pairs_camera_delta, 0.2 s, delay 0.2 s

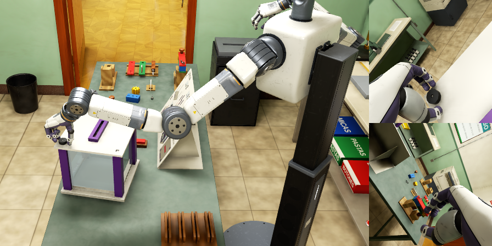R 364 -469 2055, -29 55 78, -94 -1 -34, 22, tips 15 28 124, 24 65 125, 6 66 125, -10 41 66, -21 39 59. L -433 59 1508, -4 83 55, 91 26 -33, 39, tips 15 -19 124, 24 -74 125, 6 -74 125, -10 -40 66, -21 -39 60. Base. Camera 1134, 5 -84 -54

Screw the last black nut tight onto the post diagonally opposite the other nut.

R: position x=+0 y=+0 z=+1 grip=+1 thumb thumb_x=+0 thumb_y=-1 thumb_z=+0 index index_x=+0 index_y=+0 index_z=+0 middle middle_x=+0 middle_y=+1 middle_z=+0 ring ring_x=+0 ring_y=+0 ring_z=+0 little little_x=+0 little_y=+0 little_z=+0 | L: position x=+0 y=+0 z=+1 rotation rx=+1.6 ry=-37.8 rz=-24.7 grip=-1 thumb thumb_x=+0 thumb_y=+0 thumb_z=+0 index index_x=+0 index_y=+0 index_z=+0 middle middle_x=+0 middle_y=+0 middle_z=+0 ring ring_x=+0 ring_y=+0 ring_z=+0 little little_x=+1 little_y=+0 little_z=+0 | base forward=+0 left=+0 turn_left=+0.0
